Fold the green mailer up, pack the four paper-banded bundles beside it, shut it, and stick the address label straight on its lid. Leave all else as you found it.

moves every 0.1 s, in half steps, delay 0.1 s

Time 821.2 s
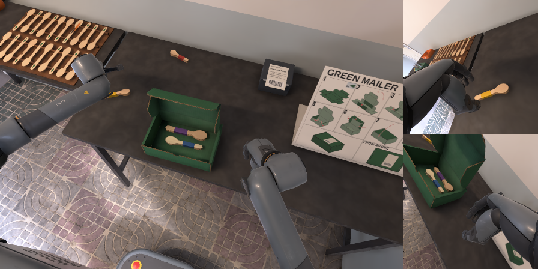C561 R537686328500600500482500598030t516523624i526570625m506570625r485570621e555651212 L406701412500600499541499409048t516486623i526421625m506422625r485423621e365645308

L507544508502528501500t500499500m500501500
L503564502501516498500t500499500
L502574497t500499500i500501500e562512520
L501560494t501499500
L500538493m500500499
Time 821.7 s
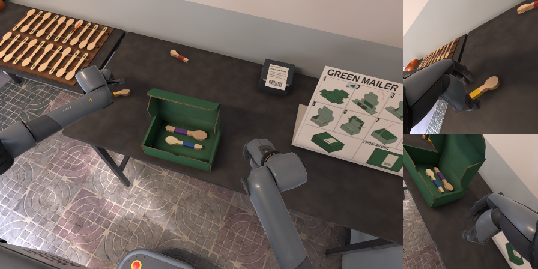C561 R537686328500600500482500598030t516523624i526570625m506570625r485570621e555651212 L407716414500600499525499403046t516485623i526422625m506423625r485423621e368647308

L498518492
hold
Li500501499
hold
Lt500496501i500505500m500503501r500504500
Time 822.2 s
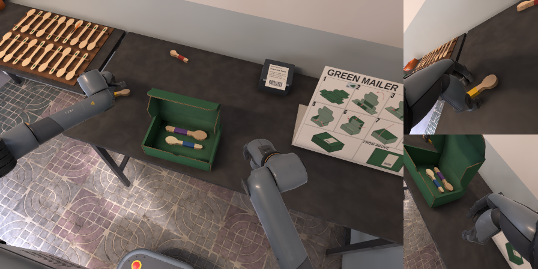C561 R537686327500600500482500598030t516523624i526570625m506570625r485570621e555651212 L407718414500600500525500403045t517484623i526423625m506423624r485423621e369648308

L498504492m500504500r500505500
L498500492t500495500i500504500m500505500
L497500494t500495500i500505500m500505500r500505500
Lt500495500i500505500m500505500r500505500
Lt500496500i500505500m500505500r500505500
